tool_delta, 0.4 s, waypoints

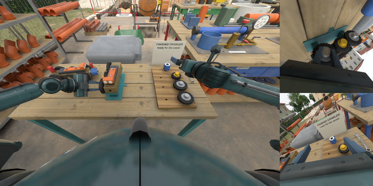R 226 267 442, -13 28 95, 97 24 6, 110. L -241 391 381, 59 59 55, -1 -68 73, 27. Base. Head 0 50. Camera 1295, 0 77 64, 100 0 0

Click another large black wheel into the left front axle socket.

R411552492474461482500 L501500498500500500474 B500500500
